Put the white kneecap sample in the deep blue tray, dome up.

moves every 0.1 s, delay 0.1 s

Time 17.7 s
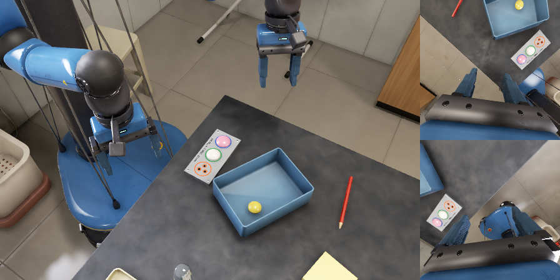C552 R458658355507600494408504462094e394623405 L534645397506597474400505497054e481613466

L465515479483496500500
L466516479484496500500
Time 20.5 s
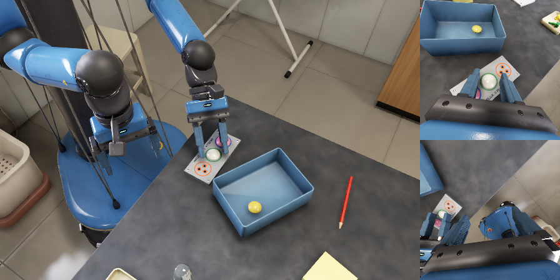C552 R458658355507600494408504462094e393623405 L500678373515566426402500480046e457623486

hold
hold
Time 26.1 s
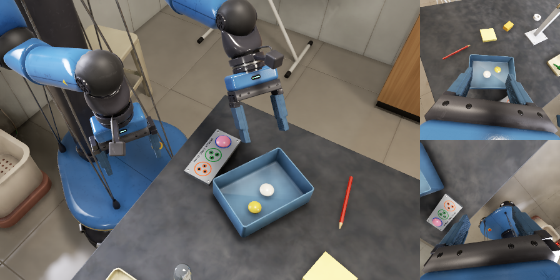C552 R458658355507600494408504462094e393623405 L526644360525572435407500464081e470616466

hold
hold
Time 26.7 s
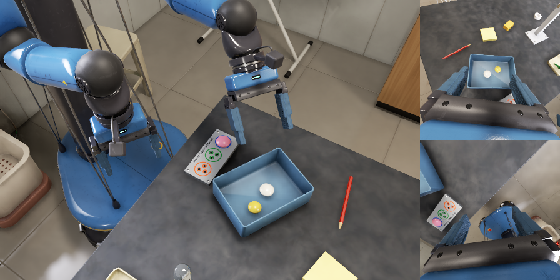C552 R458658355507600494408504462094e393623405 L526644360525572435407500464094e470616466

hold
hold
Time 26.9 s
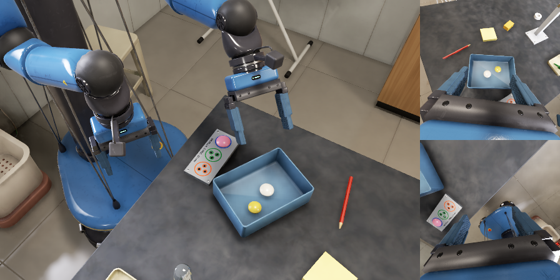C552 R458658355507600494408504462094e393623405 L526644360525572435407500464094e470616466

hold
hold
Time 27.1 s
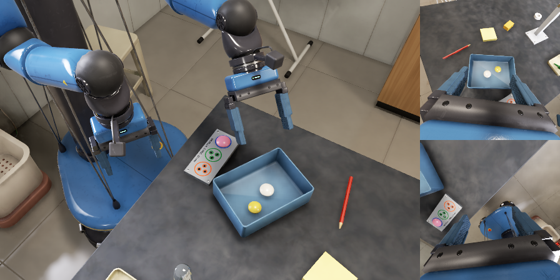C552 R458658355507600494408504462094e393623405 L526644360525572436407500464094e470616466

done
